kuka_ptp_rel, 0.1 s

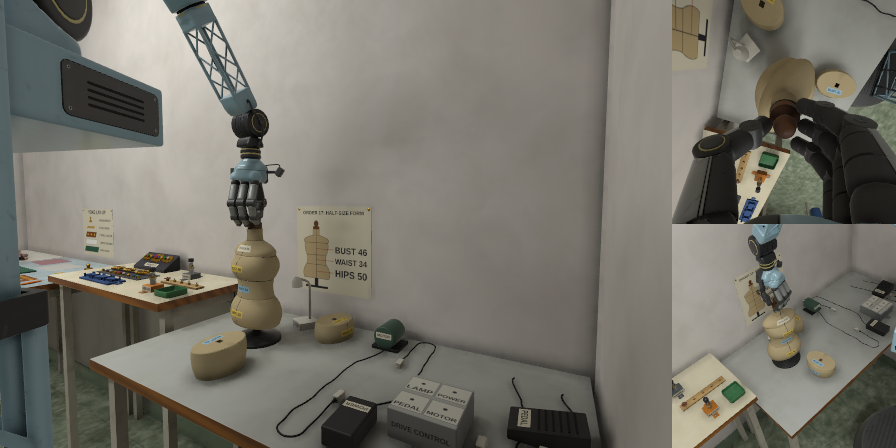R joints -20 46 -25 107 31 35 157, 701 9 366, 0 0 -100, -100 3 0, 34, tips 0 -29 176, 30 24 177, 0 29 178, -30 21 177. Torso joints 760. Camera -273 -475 415, 97 23 -6, 23 -97 0

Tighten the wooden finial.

PTP_REL {A1 0.83, A2 -0.34, A3 1.09, A4 0.20, A5 -0.87, A6 -0.62, A7 -3.18}
GRIP(35.0)
SET_ring({ring_x 0.0, ring_y 1.8, ring_z -0.1})
